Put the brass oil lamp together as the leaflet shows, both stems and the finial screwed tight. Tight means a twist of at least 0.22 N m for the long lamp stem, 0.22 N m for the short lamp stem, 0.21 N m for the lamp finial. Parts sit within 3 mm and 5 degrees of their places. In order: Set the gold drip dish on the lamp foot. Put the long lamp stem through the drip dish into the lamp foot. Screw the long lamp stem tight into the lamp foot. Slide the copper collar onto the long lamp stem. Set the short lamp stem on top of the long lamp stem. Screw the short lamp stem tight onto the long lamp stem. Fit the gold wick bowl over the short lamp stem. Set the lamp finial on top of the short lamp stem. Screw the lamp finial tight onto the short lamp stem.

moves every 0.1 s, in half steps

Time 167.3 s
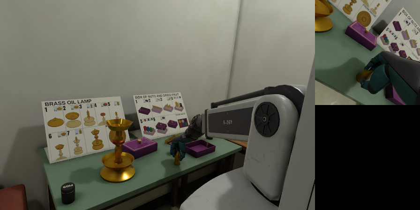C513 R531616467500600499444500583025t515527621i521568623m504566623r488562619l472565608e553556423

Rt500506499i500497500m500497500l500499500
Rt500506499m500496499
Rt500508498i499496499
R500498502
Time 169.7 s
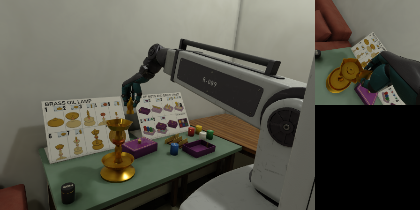C513 R473547445500600500409500543022t515529622i521567623m504565623r488560619l472562608e512501415

R441508482500484502500
R466530491500490502500
R486540496
R496536500
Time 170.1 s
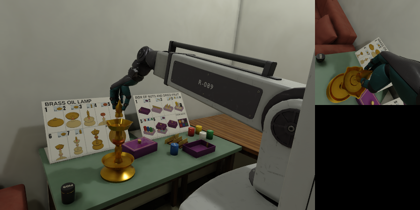C513 R464552441500600500406500535022t515529622i521567623m504565623r488560619l472562608e505505415

R502522502
R502508502
hold
hold
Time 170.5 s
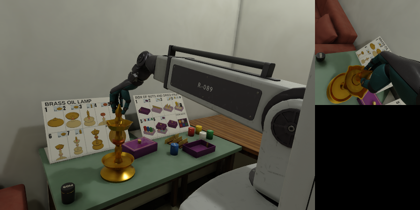C513 R464555441499600500406500535022t515529622i521567623m504565623r488560619l472562608e505507415

hold
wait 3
R500508502502500500500
R500514504504500498500
R500514502
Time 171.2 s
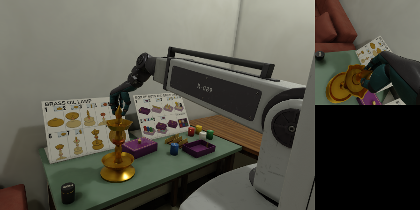C513 R464556441500600501406500535022t515529622i521567623m504565623r488560619l472562608e505509414

R500510502
R502510502
R502508502t500513496i499493499m501493497
R500508502
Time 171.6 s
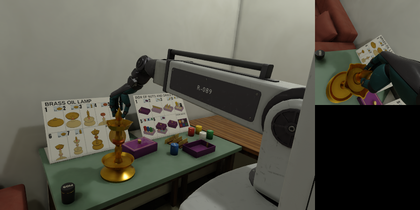C513 R464559441500600501406500535022t515529622i521567623m504565623r488560619l472562608e505511414

R500506502
R500504502
hold
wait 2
R502502502
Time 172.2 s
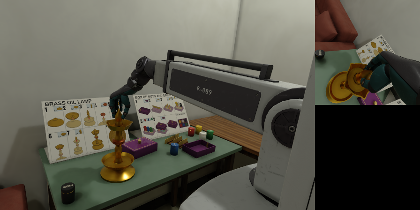C513 R464560441500600501406500535022t515529622i521567623m504565623r488560619l472562608e505511414

R502504502498500500500
R502504502496500500500
R500504502496504500500
R500502502498530500500
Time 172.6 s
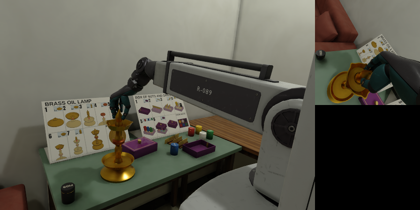C513 R464561441500600499407500536022t515528622i521567623m504565623r488560619l472562608e505512415

R500502502498558500500
R500502502498582500500
R500502502500598500500
R500502502502604500500
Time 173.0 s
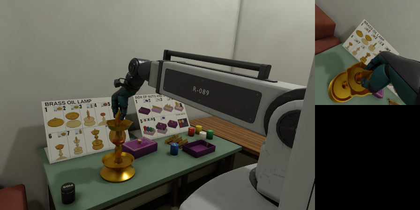C513 R464561441500600498440501580022t514528622i521567623m504565623r488560619l472562608e499512404

R500502502502606498500
R500502502500606498500
R500502504500606498500
R500502504502606498500
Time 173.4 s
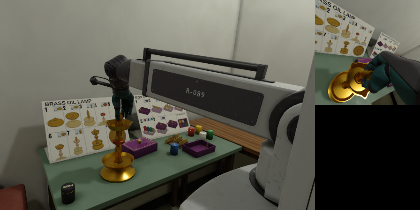C513 R464561441499600499512501599022t514528622i521567623m504565623r488560619l472562608e483512398

R500502502502608500500
R500502502504606504500t503513496
R502502502506606510500
R502502502506606514500
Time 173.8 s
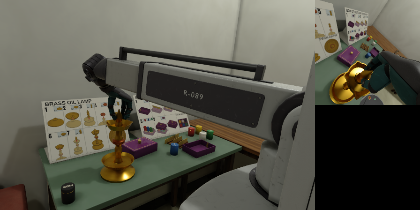C513 R464561441496600504578501562022t514528622i521567623m504565623r488560619l472562608e466512404

R502502502507602518500t502510497i500495499m500494498
R502502502505584516500t500503499i500498499m500498499
R500502504502562514500t499500500i500501500m500501500
R500502504500524506500t500499500r500501500l500501500
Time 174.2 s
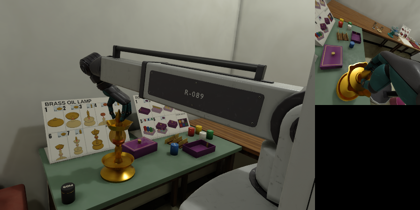C513 R464561442490599513599510506024t513527622i521568623m504566623r488560619l472562608e460510414

R500502504498486496500i500501500m500501500r500502500l500502500
R498500504496444488500t501499500i500501500
R498500504493412482500t500497500i500503500m500503500r500504500l500504500
R500500502491398480500t500494500i500506500m501507500r500509500l500508500
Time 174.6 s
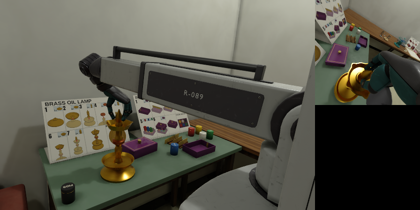C513 R463561442493600507592503539028t514526622i521570623m504568623r488563619l472565608e462512408

R500500504491396484500t501495500i500505500r500510500l501509500
R502498504494394490500i500502500m500504500r500508500l501507500
R502498502498394496500l500505500
R504498502500394500500m500499500
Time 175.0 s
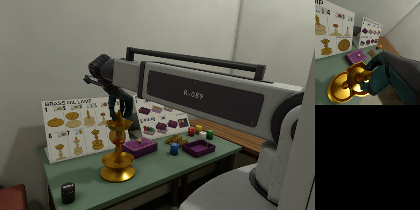C513 R463561442500600499538501592038t515521622i521574623m504574623r488573619l473574608e475512399

R504500502500394502500m500499500
R502500502500394502500t500501500
R502500502500394502500
R502498502500396504500
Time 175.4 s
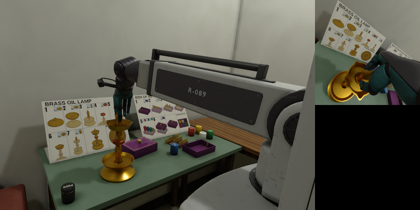C513 R463561441502600499462502592037t515521622i521574623m504573623r488574619l472576608e494512400

R502498504500396504500
R502498504500394504500
R502500502500394504500
R502500502506394506500
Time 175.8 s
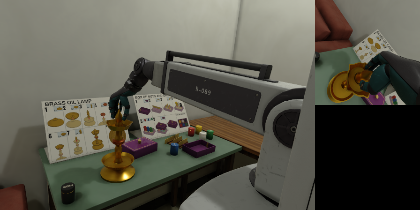C513 R463561441501600500408501539037t515522622i521574623m504573623r488574619l472576608e504512414

R502500502512394510500
R504500502516394509500
R504500500518396505500
R502500502514396498500
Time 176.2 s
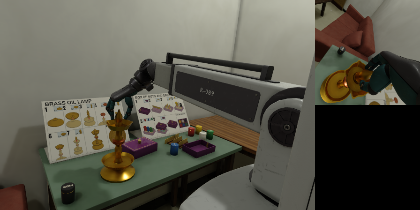C513 R464561441492599511407496463037t515522622i521574623m504573623r488574619l472576608e505513429

R500498502508394490500
R500498504504394486500
R500498504501398484500t500502500i500498500m500498500r500498500l500498500
R500498502506416488500t500505500i500495500m500494500r500495500l500495500
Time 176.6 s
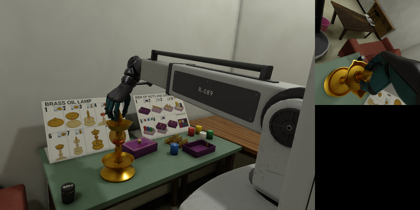C513 R464561442492599510459506409036t515522622i521573623m504573623r488573619l472575608e489510443

R500498502508438496500t500508500i500492500m500491500r500492500l500492500
R502498500506466498500t500510500i500490500m500489500r500490500l500493500
R502498502502488498500t500509500i500497500m500494500r500495500l500494500
R502500502t500503499i500497499m500499499r500495500l500495500
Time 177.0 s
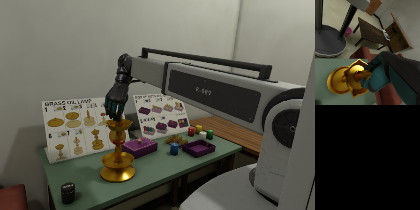C513 R464561441490599512488510401024t515528623i521568623m504565624r488563619l472567608e482509443

Rt501509496i500494499m500499498
Rt501513494i500490498m500496497
Rt501514495
Rt501515496i499489498m500494499r500498500l500498500
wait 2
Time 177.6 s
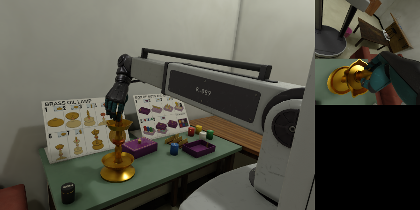C513 R464561441491599511488510401023t515528622i521568623m503565623r488559619l472561608e482509443

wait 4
R502498502
hold
hold
R502500504494530500500
R502500504488560500500
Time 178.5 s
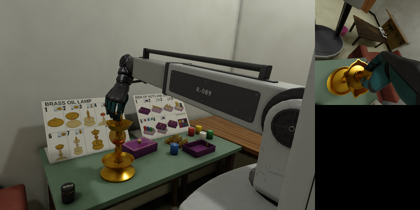C513 R464561442492599510480509402023t514529622i521568623m503565624r488559619l472561608e484510444

R502500502490582508500
R502500500497596516500
R502500500497600516500
R502500500490600512500
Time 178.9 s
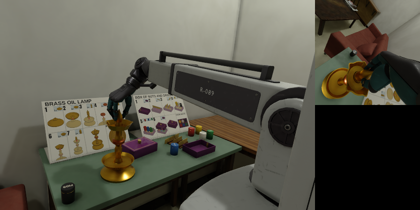C513 R464561442492599511419499442022t513530622i521568623m503565624r488559619l472561608e499512436

R500500502486602506500
R498498504482604501500
R498498504482602497500t504513496
R498500504484602495500
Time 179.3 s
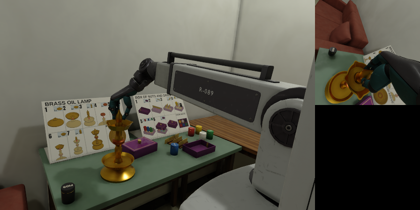C513 R464561442499600502401499513022t514530622i521568623m503565624r488559619l472561608e506513422

R498500502490602496500
R498500502496604498500
R498500502500604500500
R498500502502602500500
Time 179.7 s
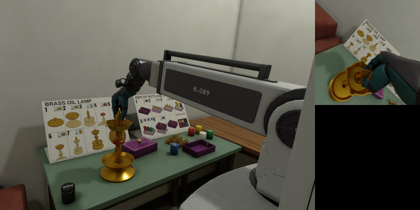C513 R464561441500600497437502578022t514529622i521568623m503564623r488559619l472561608e501512406

R498500502504602500500
R500500504504602500500
R500500504502602500500
R498500504502602498500
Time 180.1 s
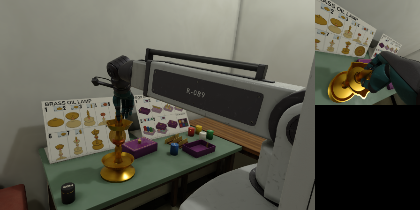C513 R464561441499600499507501600022t514529622i521567623m503564623r488559619l472561608e487512398

R500500504502602498500
R500500504502604500500
R500500504504604506500
R502500504506602510500
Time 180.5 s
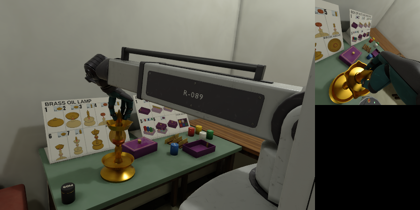C513 R464561441496600503573501568022t513528622i521567623m503564623r488559619l472561608e469512402

R502500504506602514500t505515495m501497498
R502500504507600516500t504511497i499493499m501498499
R502500504505584516500t501504499i500498500m500499500
R502498504502560512500t501500500i500501500m500500501
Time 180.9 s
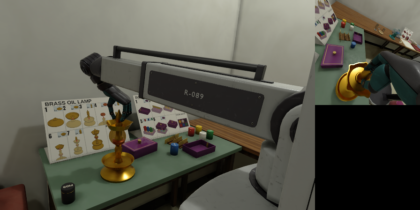C513 R464561441490599512599509510024t512527622i521566623m503564623r488559619l472561608e461511412

R502500504500524504500t501500500m500501500r500501500l500501500
R500500504498486496500t501500500i500502500r500502500l500502500
R500500504496444488500i500502500m500501500l500502500
R498500506493412482500t500498499i500504500m500503500r500504500l500504500
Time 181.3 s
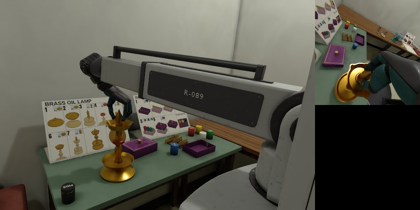C513 R464561442492599508595505530027t513525622i521569624m503566623r488561619l472563608e461511412

R498500504491398482500t501495499i500506499m500508499r500509500l500509500
R500500504491394484500t501494499r500512500l500511500
R502500502496394490500t501497500m500505500r500510500l500509500
R502498502498394496500t501500500i500501500
